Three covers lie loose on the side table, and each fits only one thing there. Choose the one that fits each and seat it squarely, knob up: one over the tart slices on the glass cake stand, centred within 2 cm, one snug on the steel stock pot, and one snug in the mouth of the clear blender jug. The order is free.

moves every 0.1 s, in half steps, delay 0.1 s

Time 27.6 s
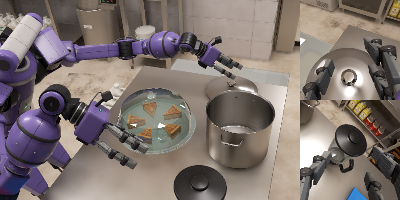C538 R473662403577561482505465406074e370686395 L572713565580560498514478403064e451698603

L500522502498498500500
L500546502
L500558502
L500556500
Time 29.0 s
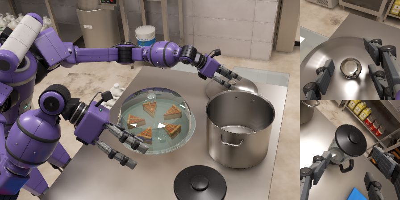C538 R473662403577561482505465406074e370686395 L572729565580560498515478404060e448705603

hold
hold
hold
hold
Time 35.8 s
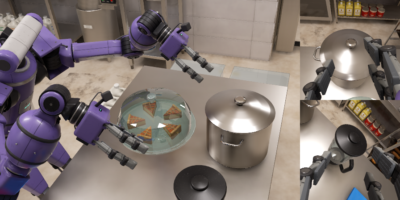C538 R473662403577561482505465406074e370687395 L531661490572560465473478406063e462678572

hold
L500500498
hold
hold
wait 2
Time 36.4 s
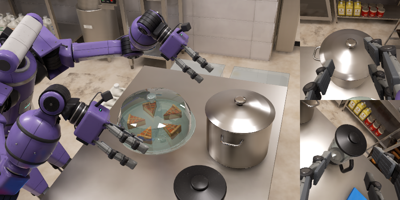C538 R473662403577561482505465406074e370686395 L531661490572560465473478406063e462678571

hold
hold
hold
hold
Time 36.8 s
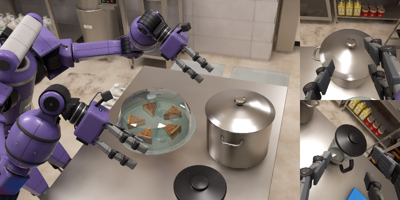C538 R473662403577561482505465406074e370686395 L531661490572560465473478406063e462678571

hold
hold
hold
hold
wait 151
done
